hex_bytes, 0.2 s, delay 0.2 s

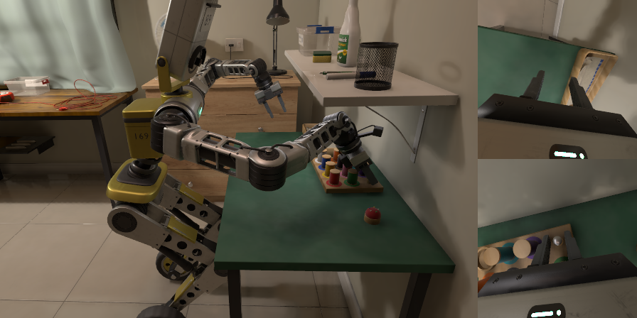R 386 454 829, 57 82 -3, -5 0 -100, 28. L 158 382 1306, 42 91 -3, 90 -42 -6, 49. Base. Camera 1212, -1 42 91, 100 3 0

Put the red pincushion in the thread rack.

81E7F8750800800800BE98008008008008008008D8800800800
